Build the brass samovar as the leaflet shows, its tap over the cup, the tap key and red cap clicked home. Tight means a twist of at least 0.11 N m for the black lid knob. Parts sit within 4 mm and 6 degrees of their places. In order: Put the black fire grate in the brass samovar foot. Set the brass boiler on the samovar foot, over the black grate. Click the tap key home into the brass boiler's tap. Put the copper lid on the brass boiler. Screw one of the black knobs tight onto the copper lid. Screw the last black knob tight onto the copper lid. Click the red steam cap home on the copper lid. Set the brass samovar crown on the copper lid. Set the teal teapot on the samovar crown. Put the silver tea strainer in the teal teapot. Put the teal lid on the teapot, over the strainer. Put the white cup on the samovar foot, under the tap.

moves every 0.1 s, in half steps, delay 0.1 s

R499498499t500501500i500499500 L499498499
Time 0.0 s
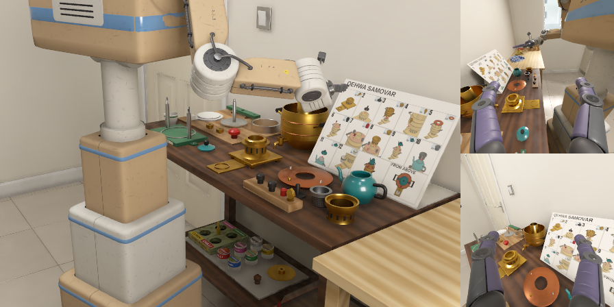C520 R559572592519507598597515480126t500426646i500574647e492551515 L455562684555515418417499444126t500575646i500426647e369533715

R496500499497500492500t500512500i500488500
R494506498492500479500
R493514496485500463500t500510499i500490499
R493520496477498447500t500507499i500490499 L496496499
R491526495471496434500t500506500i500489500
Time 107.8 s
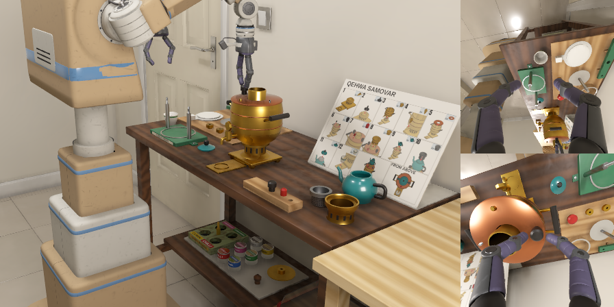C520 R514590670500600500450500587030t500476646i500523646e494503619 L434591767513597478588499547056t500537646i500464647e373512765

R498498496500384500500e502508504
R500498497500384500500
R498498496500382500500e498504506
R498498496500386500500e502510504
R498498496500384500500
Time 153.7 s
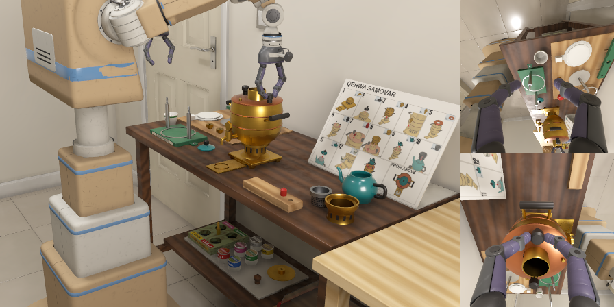C520 R533593643500600500408500462019t500482646i500518647e507509597 L434590767513597478588499547056t500537646i500464647e373512765

R500498500500614500500
R499498499500614500500e499502507
R499498499501612501500
R499498499501612499500e499500504
R499498499500612500500e496498507
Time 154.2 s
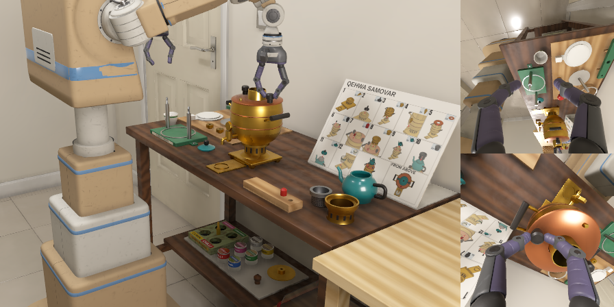C520 R533593643500600500419500558019t500482646i500518647e507509597 L434591767513597478588499547056t500537646i500464647e373512765

R499498499500612500500
R499498499501612501500e499502507
R500498497500612500500
R500498497500612500500e498500509
R497498497500612500500
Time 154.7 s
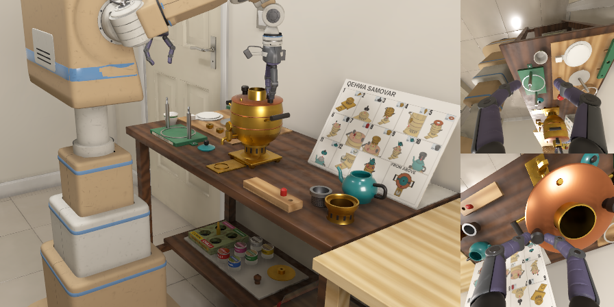C520 R533593643500600500496500600019t500482646i500518647e507509597 L434591767513597478588499547056t500537646i500464647e373512765

R497498497500612500500e499500507
R498498496501612501500e499498507
R500498497500612500500e498498506
R498498496500614500500
R498498496500614500500
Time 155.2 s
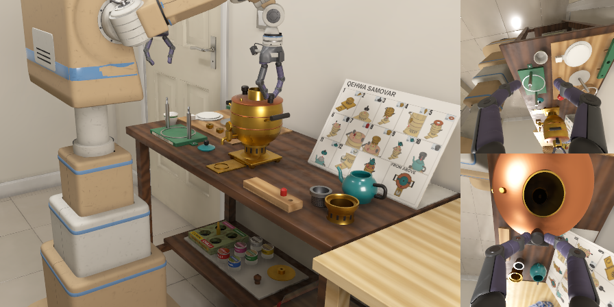C520 R533593643500600500587500549019t500482646i500518647e507510597 L434591767513597478588499547056t500537646i500464647e373512765

R498498496501590501500
R500498497500546500500
hold
hold
R497496497t500509497i500486495
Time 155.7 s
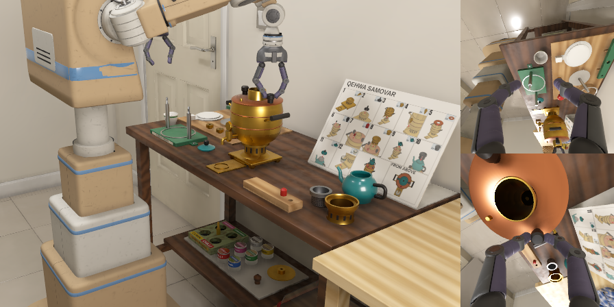C520 R533593643500600500600500510019t500482646i500518647e508512597 L434591767513597478588499547056t500537646i500464647e373512765

R497494497501492499500t500503499i500495499
R498488496501454499500t500499500i500501500e493484505
R498484496500410500500t500497500i500503500e489476509
R498484496500388500500t500496500i500504500e488476511
R497490497500382500500i500504500
